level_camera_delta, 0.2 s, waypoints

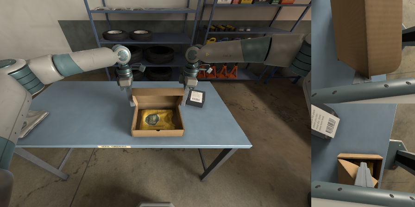R 151 426 471, -7 99 -13, -6 -14 -99, 0. L -129 426 467, 8 99 -13, 9 -13 -99, 0. Base. Head 0 42. Camera 580, 0 67 74, 100 0 0

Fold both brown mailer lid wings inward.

R499507498507500500500 L502507498507500500500 B500500500
